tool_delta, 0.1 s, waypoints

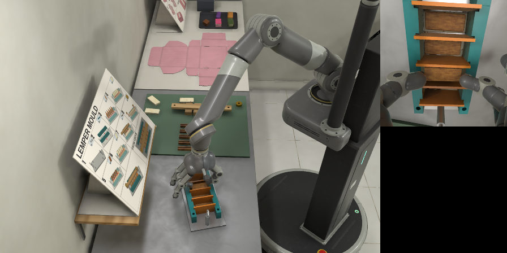R 12 1207 989, -2 100 -1, -98 -2 -19, 48, tips 0 -37 160, 30 94 176, 0 34 164, -30 94 176. Base. Camera 1269, -1 68 74, 100 2 0

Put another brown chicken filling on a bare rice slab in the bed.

R500501492501499500504t500499503i500516491m500502501r500516491 B500500500
